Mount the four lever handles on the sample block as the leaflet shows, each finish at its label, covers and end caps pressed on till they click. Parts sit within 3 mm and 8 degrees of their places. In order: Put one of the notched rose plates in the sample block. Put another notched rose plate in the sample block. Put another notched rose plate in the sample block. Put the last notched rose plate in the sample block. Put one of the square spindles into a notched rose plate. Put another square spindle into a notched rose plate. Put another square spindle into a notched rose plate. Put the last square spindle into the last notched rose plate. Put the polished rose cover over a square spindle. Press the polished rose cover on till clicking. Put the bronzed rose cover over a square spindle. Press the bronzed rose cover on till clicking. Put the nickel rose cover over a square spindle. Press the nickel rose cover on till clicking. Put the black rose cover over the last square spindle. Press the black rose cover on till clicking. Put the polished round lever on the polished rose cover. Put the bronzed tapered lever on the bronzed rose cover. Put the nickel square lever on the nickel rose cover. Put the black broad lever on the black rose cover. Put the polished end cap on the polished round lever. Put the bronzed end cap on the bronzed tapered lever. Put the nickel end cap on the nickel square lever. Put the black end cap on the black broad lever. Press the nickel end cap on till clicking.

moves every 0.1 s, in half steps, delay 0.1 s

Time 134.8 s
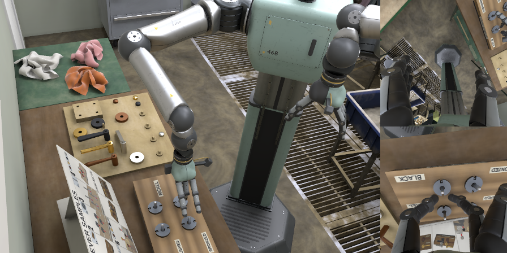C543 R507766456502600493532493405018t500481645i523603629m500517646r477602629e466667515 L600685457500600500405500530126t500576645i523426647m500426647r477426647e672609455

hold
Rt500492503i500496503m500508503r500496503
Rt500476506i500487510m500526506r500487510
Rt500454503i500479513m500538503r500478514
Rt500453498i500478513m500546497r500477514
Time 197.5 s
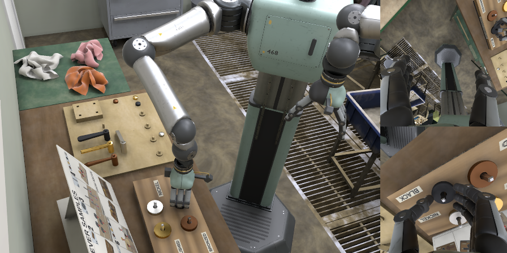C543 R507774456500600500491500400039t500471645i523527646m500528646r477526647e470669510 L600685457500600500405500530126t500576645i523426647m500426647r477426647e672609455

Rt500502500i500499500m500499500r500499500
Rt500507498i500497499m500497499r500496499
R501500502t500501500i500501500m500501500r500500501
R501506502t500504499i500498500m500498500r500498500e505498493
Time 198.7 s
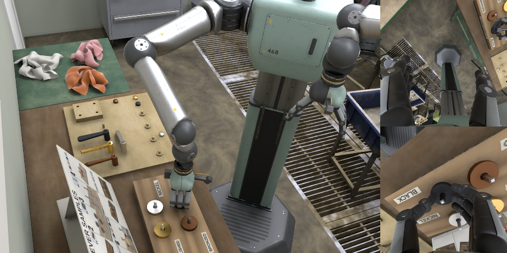C543 R507775456500600500491500400030t500475644i523523647m500523646r477523647e471669509 L600685457500600500405500530126t500576645i523426647m500426647r477426647e672609454

R499486508m500504501
R488462514t500495501m500504501
R473444524499498498500t500499500m500501500
R449452546499492498500
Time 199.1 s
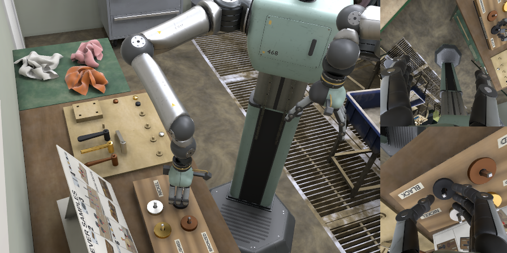C543 R505770457500600500491500400037t500472646i523525647m500526647r477525647e469667511 L599686457500600501405500530126t500576645i523426647m500426647r477426647e672609455

R428468563502488499500t500501499e455472572
R415482570502486499500
R413488567502484499500
R416494568503484497500
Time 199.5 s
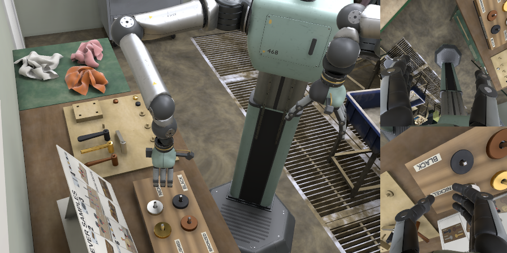C543 R490764471501600500501500400036t500472645i523525647m500526647r477525647e460661527 L600685457500600500405500530126t500576645i523426647m500426647r477426647e672609455

R419496568500484497500
R417498569502484499500
R417498569502486499500
R417500569502486499500
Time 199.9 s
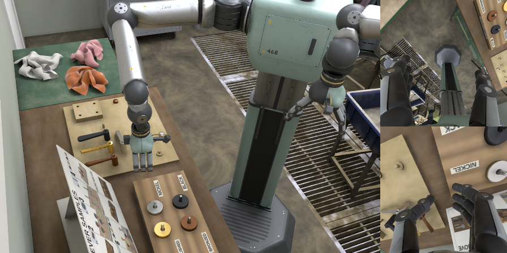C543 R472764485503600501513501401036t500473645i523525647m500526647r477525647e454660547 L599685457500600501405500530126t500576645i523426647m500426647r477426647e672609455

R419504568502486499500
R417506569502484499500
R419506568500484497500
R419508568500486497500
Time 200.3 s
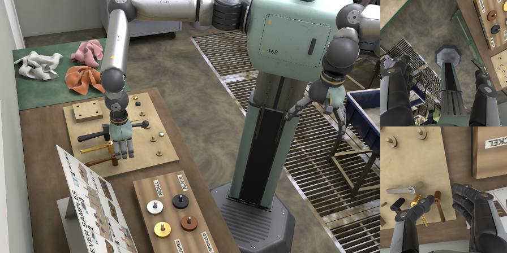C543 R453765500505600502524501403036t500473645i523525647m500526647r477525647e453660563 L599685457500600500405500530126t500576645i523426647m500426647r477426647e672609455

R420512567500486500500
R437512556500488500500
R454512542500492500500
R470510527500496500500
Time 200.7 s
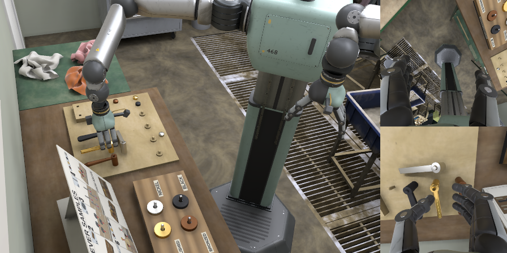C543 R438768513507600502533500406036t500473645i523525647m500526647r477525647e453660572 L599685457500600500405500530126t500576645i523426647m500426647r477426647e672609455

R483508517
R492506509
R499504506
hold
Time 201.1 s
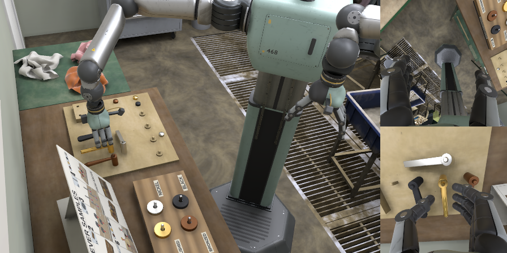C543 R433770516507600502534500406036t500473645i523525647m500526647r477525647e454660573 L599685457500600501405500530126t500576645i523426647m500426647r477426647e672609455

hold
R501498502
hold
R503500500
R504514502500498500500
R504528502502498499500
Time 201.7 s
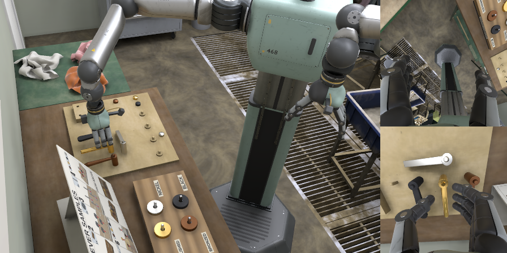C543 R433770517507600502534500406036t500473645i523525647m500526647r477525647e453661573 L599685457500600500405500530126t500576645i523426647m500426647r477426647e672609455

R504532502e496504473
R503528500
R500518500
R503510503
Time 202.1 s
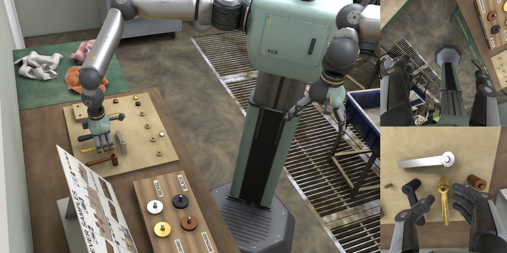C543 R434777516507600503535500406036t500473645i523526647m500526647r477525647e453662569 L599685457500600500405500530126t500576645i523426647m500426647r477426647e672609455

R504502502
hold
hold
Rt500502500i500498500m500497500r500498500
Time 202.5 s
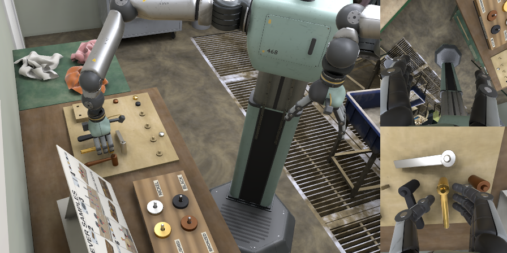C543 R434779517507600503535500406036t500473645i523525647m500526647r477525647e453662569 L599685457500600500405500530126t500576645i523426647m500426647r477426647e672609455

Rt500505500i500495500m500494500r500494500
Ri500495500
Rt500505500i500495500m500494500r500494500
Rt500505500i500495500m500494500r500494500
Rt500505500i500495500m500494500r500494500
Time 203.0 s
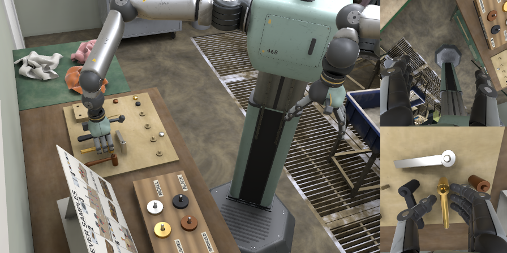C543 R434779517507600503535500406025t500477645i523521647m500520647r477520647e453662569 L599685457500600500405500530126t500576645i523426647m500426647r477426647e672609455

Rt500505500i500499500m500494500r500494500
Rt500505500m500494499r500494499
Rt500505500m500494499r500494499
Rt500501500i500499500m500499500r500499500
